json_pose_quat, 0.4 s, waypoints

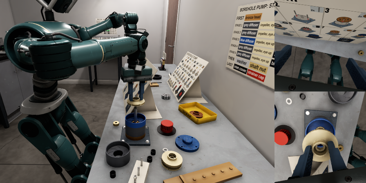R 432 -240 189, -1 -1 -100, -96 -29 1, 31. L 404 101 280, 0 0 -100, 0 -100 0, 110. Base. Camera 425 -850 457, 2 93 -37, 100 -1 1
{"right": {"position": [0.432, -0.240, 0.189], "rotation": [0.005, 0.802, -0.598, -0.001], "gripper": 0.031}, "left": {"position": [0.404, 0.101, 0.280], "rotation": [0.000, 1.000, 0.001, 0.001], "gripper": 0.110}, "base": [0.000, 0.000, 0.000]}

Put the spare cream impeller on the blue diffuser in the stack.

{"right": {"position": [0.431, -0.242, 0.161], "rotation": [0.005, 0.804, -0.594, -0.001], "gripper": 0.026}}
